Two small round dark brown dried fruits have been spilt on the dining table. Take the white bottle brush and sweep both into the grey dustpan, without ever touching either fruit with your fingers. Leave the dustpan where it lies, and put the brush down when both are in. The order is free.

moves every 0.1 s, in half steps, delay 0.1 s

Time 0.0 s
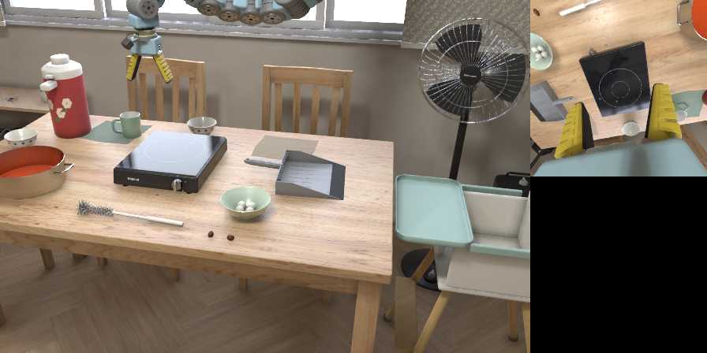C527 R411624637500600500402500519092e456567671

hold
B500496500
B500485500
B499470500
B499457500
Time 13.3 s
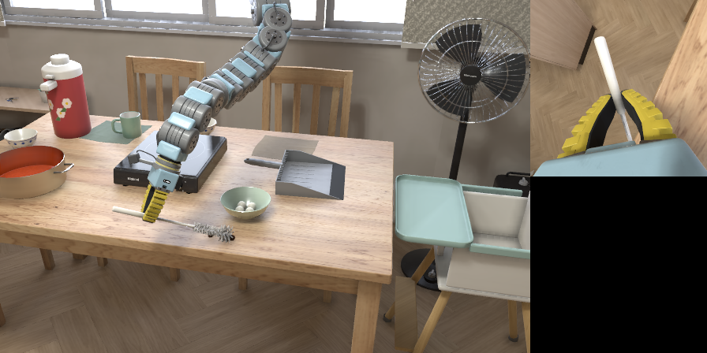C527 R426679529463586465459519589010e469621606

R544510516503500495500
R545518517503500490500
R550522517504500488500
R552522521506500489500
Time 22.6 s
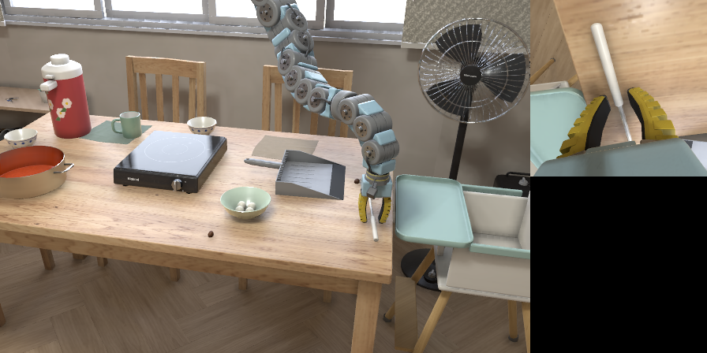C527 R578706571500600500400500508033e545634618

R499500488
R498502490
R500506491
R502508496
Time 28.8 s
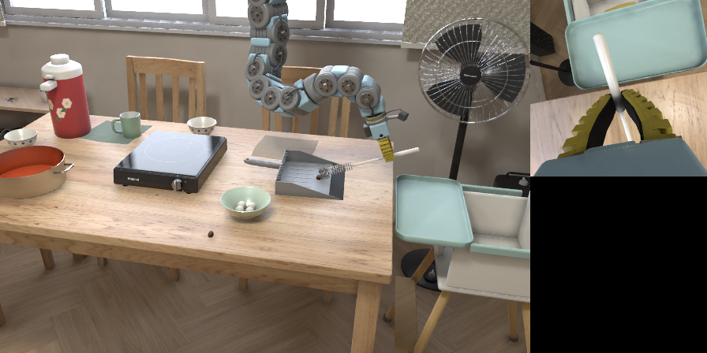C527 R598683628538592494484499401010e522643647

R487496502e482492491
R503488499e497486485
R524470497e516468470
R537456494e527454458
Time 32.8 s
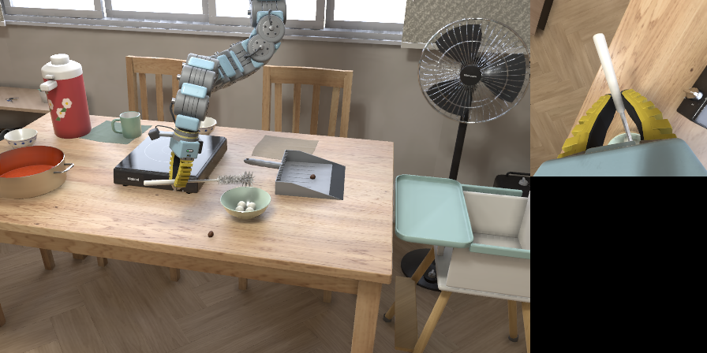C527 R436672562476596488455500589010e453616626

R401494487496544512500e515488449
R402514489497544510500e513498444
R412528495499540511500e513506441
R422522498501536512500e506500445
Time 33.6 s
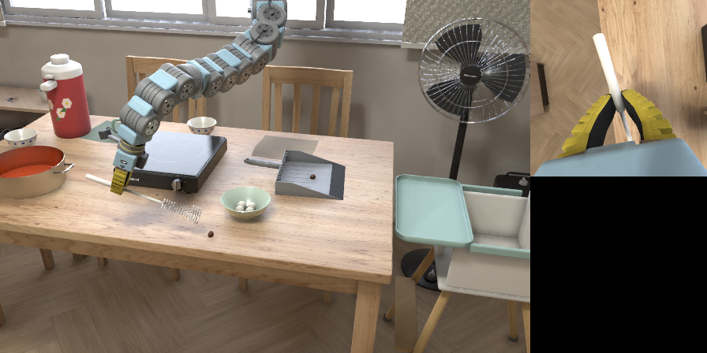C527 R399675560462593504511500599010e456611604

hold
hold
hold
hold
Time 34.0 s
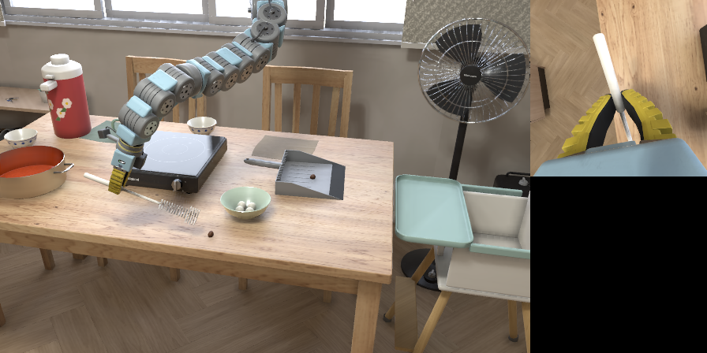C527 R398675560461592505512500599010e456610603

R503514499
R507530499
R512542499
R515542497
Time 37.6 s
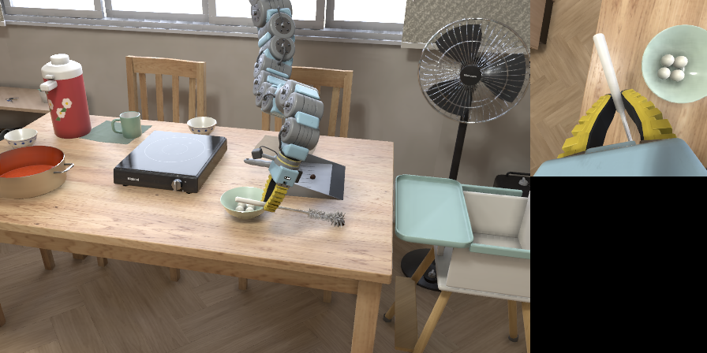C527 R505685553462592490474500597010e512632613

R581500466501470498500
R595498443501456498500
R605496437498448499500
R609496446496446498500
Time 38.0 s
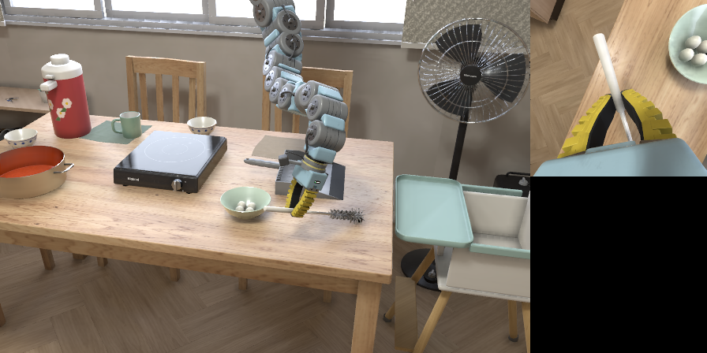C527 R522685545466592483452499587010e522629610

R611500461498446499500
R617496466496444498500
R622498482496444498500
R622498496498446499500
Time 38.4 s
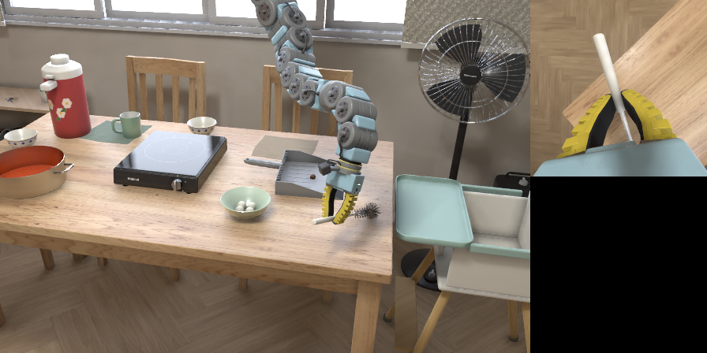C527 R547685537476592470421499561010e538625608

R621498507498446499500
R620496517499446497500
R608500536501450498500
R599500543500452500500
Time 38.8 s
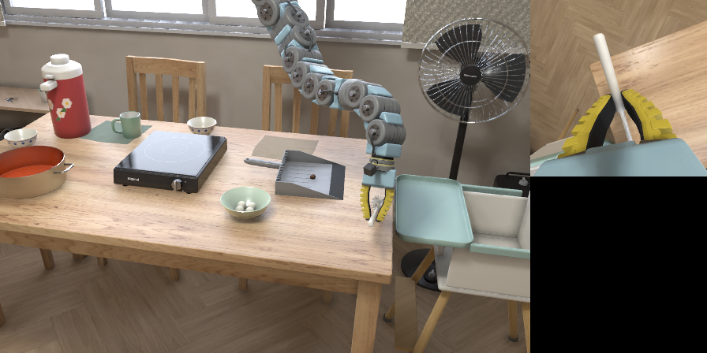C527 R573685540490592463403499525010e550625613

R600500546498450499500
R601498544499448497500
R598500546501448498500
R594500553500448500500
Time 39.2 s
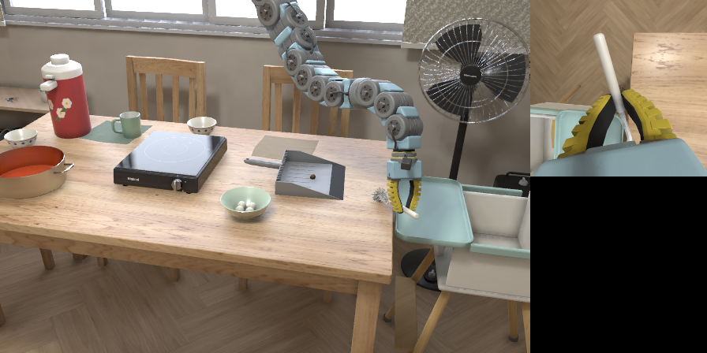C527 R595685550505592462401500486010e556628620

R586502565500448500500
R579502573501446498500
R571502580501446498500
R564498585501448498500e504514531
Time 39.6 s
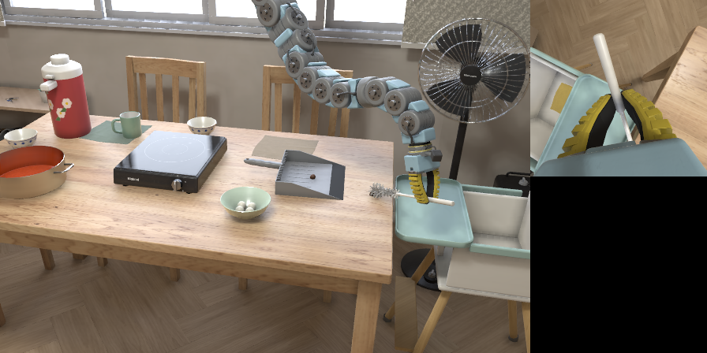C527 R614685565520592467415499448010e561630627

R556500592502448501500
R547500597502446501500
R533500601501446498500
R522502604502448501500
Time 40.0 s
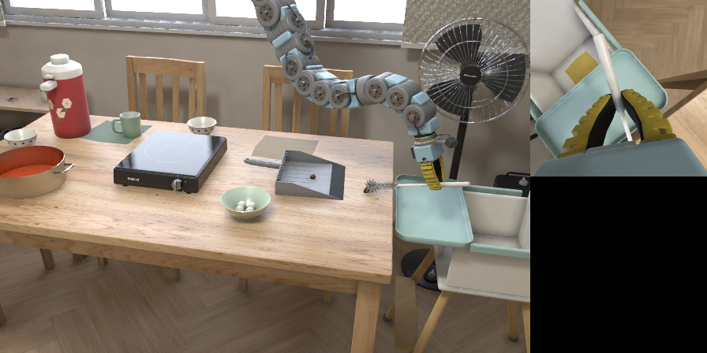C527 R626685586532592477443499418010e561634635

R512500603502450501500
R501502593502454501500
R489502569502468501500
R489502539502482501500
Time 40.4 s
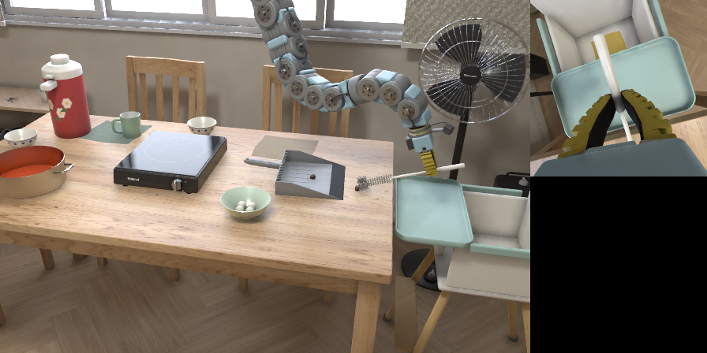C527 R627685607538592489475499403010e557639644

R493500517502492501500
hold
hold
hold
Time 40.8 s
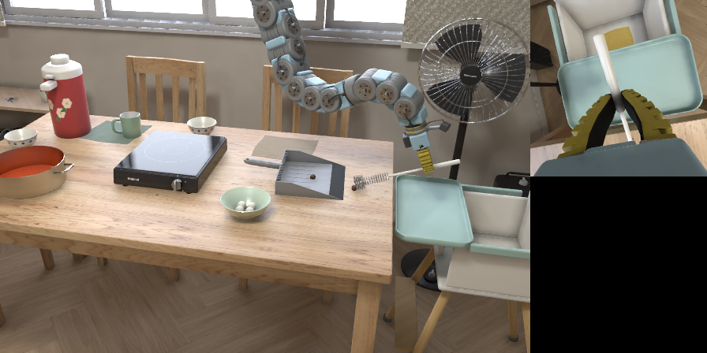C527 R626685611538592492481500402010e555641646

R496500495500498500500
R491500495
R478500504500496500500
R465500516502496501500
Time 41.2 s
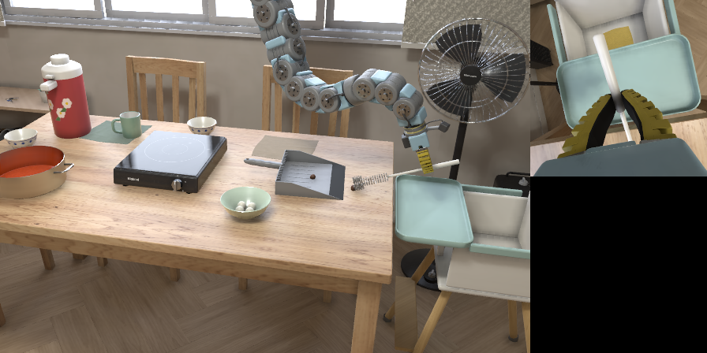C527 R624685611538592493483499401010e553641646

R455500513502496501500e459512501
R456496506e457510500
R454496505
R455496508
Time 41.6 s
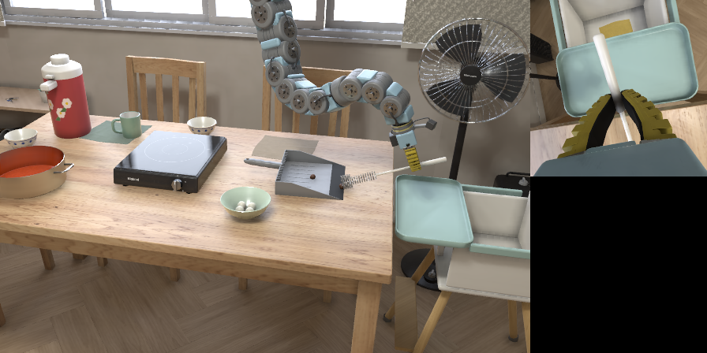C527 R615684613538592494484500401010e546643646

R455492508
R454494505
R453502507
R456502506
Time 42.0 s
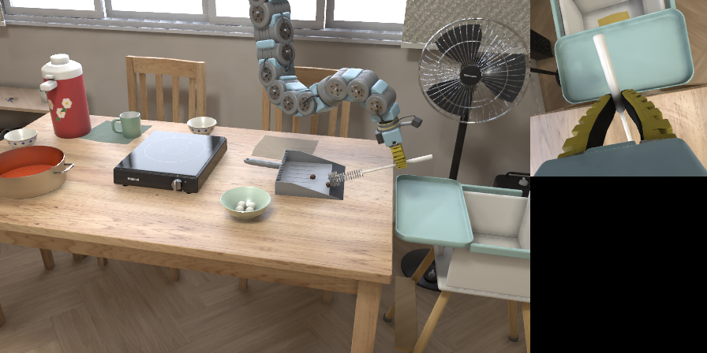C527 R603683615538592494485500401010e536646649

R454502505e454506501
R454504505e447502493
R461502505e455500492
R475498505e467500494
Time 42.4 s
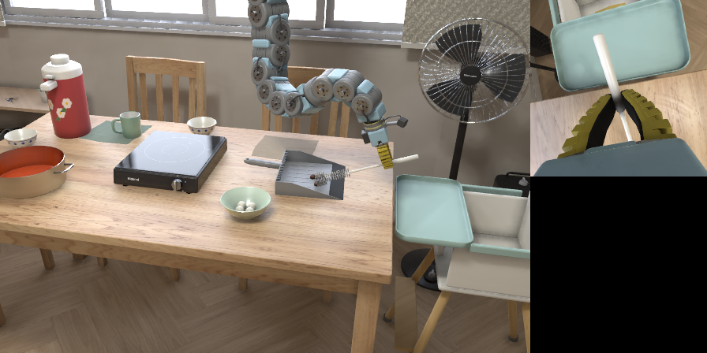C527 R594684616538592494484500401010e528646649

R490494502e484496492
R505488498e497488485
R525470495e509474469
R535456493e519462456
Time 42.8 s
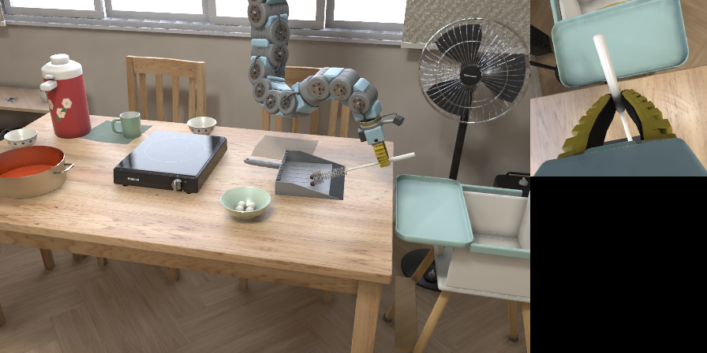C527 R594682616538592494484500401010e523645647

R528456494e512462459
R513466498e502470470
R504482500e498484483
hold
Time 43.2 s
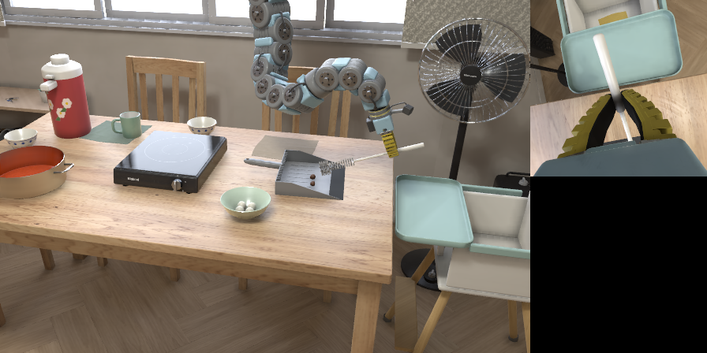C527 R598673615538592494484500401010e526638639

hold
hold
R494504495501498503500
R489506487500494504500e491488479
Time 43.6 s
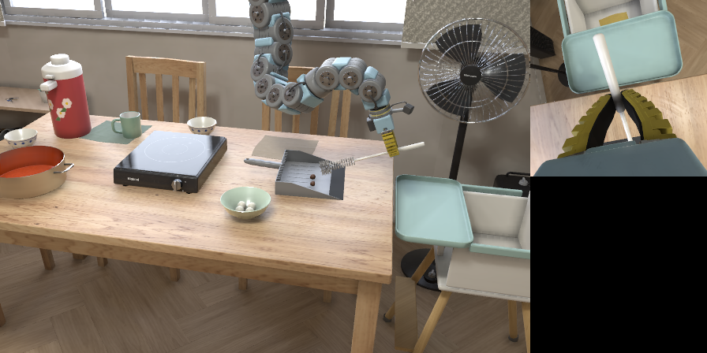C527 R598673615538592494485500401010e526637638

R478502477500488509500e484472462
R466498466502482514500e483460451
R454510454501478519500e477452445
R447530445501476521500e474448450
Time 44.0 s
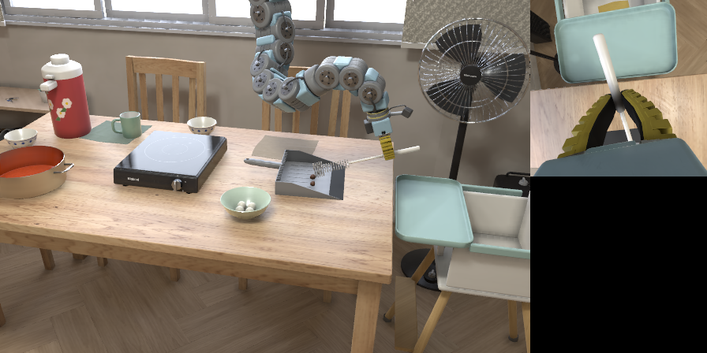C527 R592674610531595499496500400010e523632631

R448548444498478517500e483468468
R450562445496480516500e496496487
R443564441496478516500e503508490
R437556431495476518500e506506488
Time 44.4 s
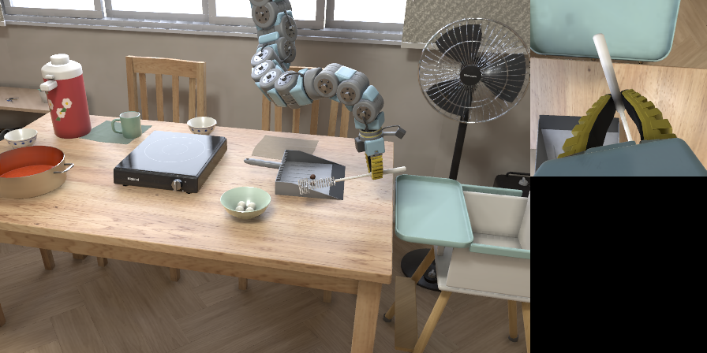C527 R581686597518598503513501401010e519626623

R432550424494476520500e512510486
R432548426492476520500e518506487
R442548438493480517500
R456548455494486512500
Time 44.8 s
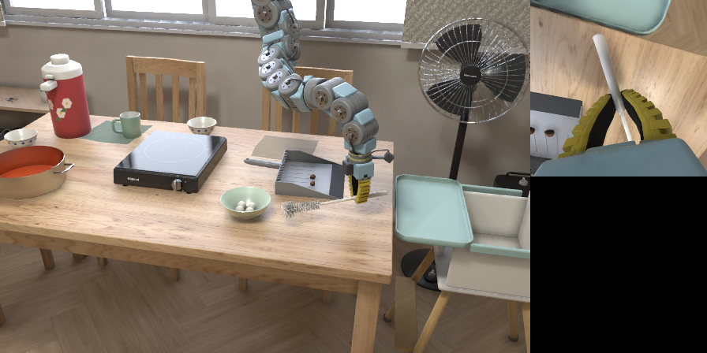C527 R566697581505600502531500405010e522627620

R474540473494492508500
R489534490
R498526499
R501518503
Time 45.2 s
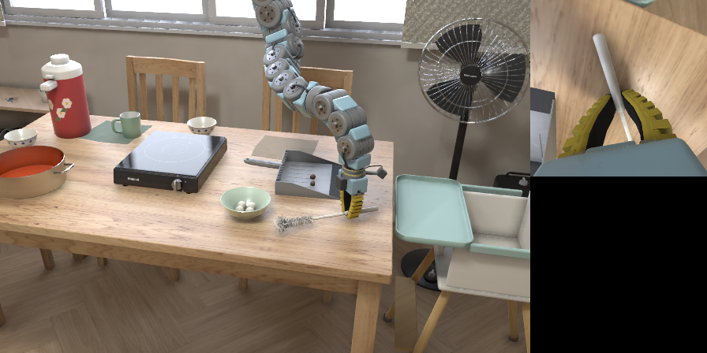C527 R561705575501600500536500407010e526630619

R500508500499500502500
R500502500
hold
hold
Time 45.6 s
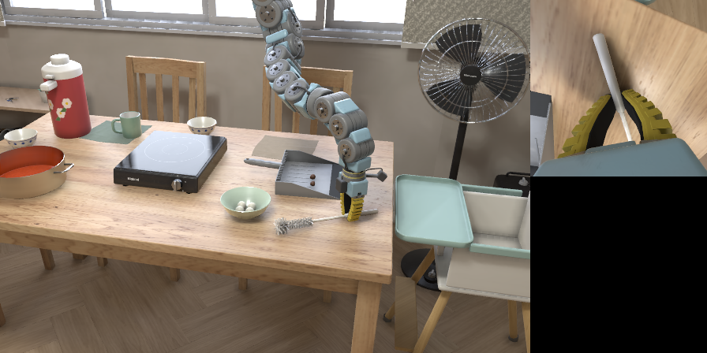C527 R562707576500600499536499407010e527631620

R500500500500500500530
hold
hold
hold
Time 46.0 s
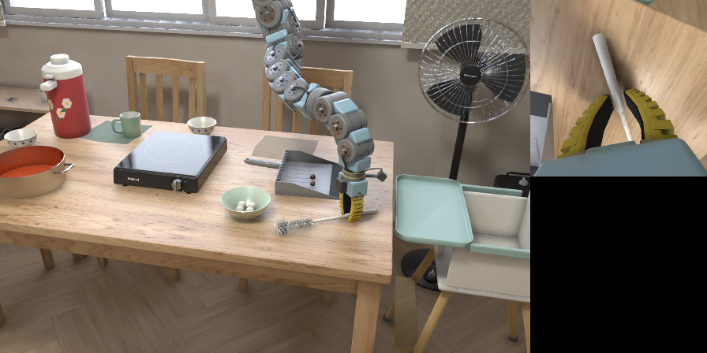C527 R561707576500600500536499407030e526631620

hold
hold
R500496500
R500482500
R500462500500500500513
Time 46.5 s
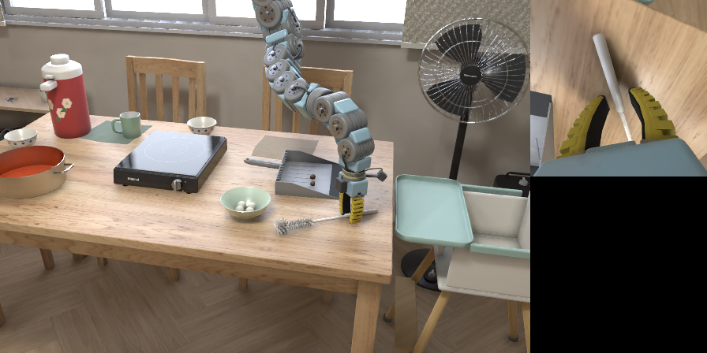C527 R562706576500600499536499407037e526631620

R500442500
R500430500502500501534
R501422498
R501422498503500499530
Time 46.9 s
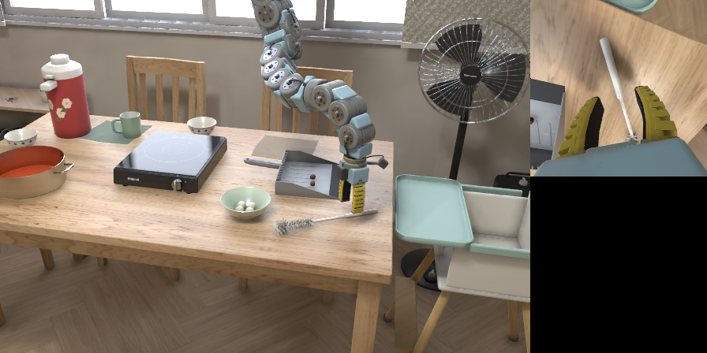C527 R561692576500600499536499407070e522624617

R499432497
R500452500
R500478500502500501500
R499494502
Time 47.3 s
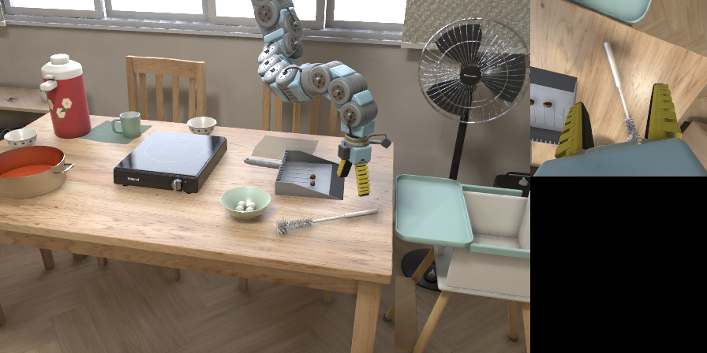C527 R562680575500600499536499407092e520619615

hold
hold
hold
hold
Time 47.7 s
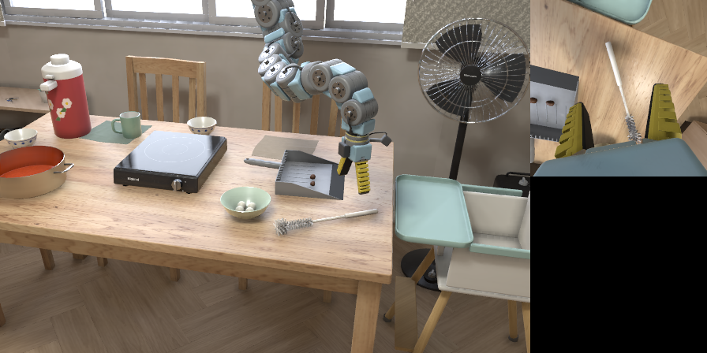C527 R561679576500600500536500407092e521618615

hold
hold
hold
hold
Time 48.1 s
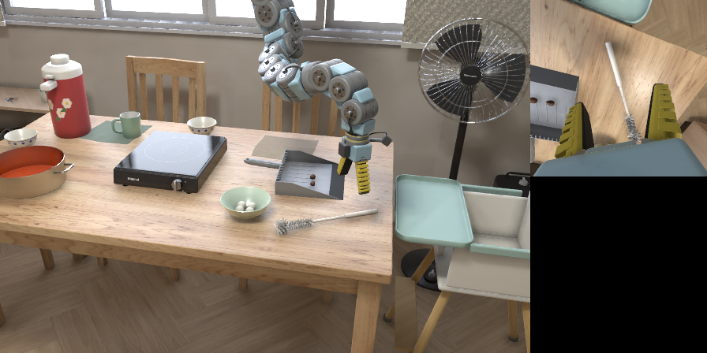C527 R562679576500600500536500407092e521618615

done
